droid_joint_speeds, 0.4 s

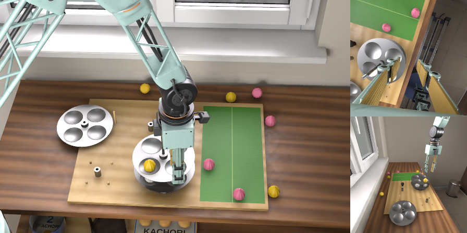R joints 63 36 125 3 19 15, 316 -543 183, 1 1 -100, -98 -17 -1, 54. Torso joints 228. Base. Camera -663 -647 1509, 66 7 -75, 8 -100 -2

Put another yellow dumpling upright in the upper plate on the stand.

[0.11, 0.24, -0.51, -0.02, 0.28, 0.06, 0.69, 0.000, 0.000, 0.000, 0.000]
